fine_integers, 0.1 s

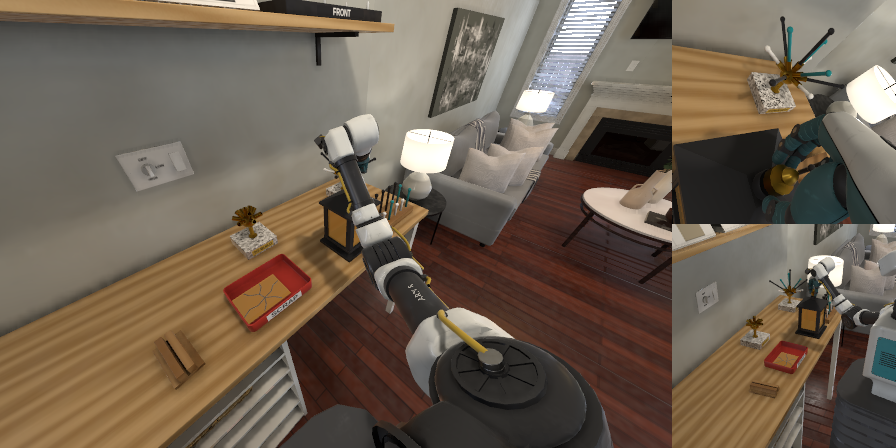R 565 -500 261, 0 -1 -100, 79 -61 0, 32, tips 15 24 124, 24 70 125, 6 70 125, -10 41 63, -22 39 56. Base. Head -37 38. Camera 65 -57 625, 62 -47 -62, -61 -80 0
56543,-49973,26086,28138,13862,-106,3167,1519,2352,12401,2422,7008,12530,648,7029,12494,-974,4053,6343,-2162,3915,5587,0,0,0,-6500,6642

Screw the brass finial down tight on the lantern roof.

56548,-49999,26132,24060,20273,9,3200,1504,2355,12403,2419,6985,12528,647,7010,12562,-976,4034,6524,-2146,3916,5721,-2,7,2,-6498,6642
